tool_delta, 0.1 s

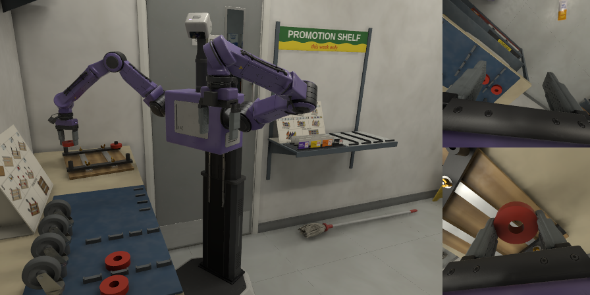R -771 420 1520, 1 100 0, -99 1 12, 62. L -5 193 838, 0 100 0, 79 0 -61, 94. Base. Camera 550, 0 27 96, 100 -2 0

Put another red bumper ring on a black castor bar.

R426545501499500510490 L500500500500500500500 B500500500
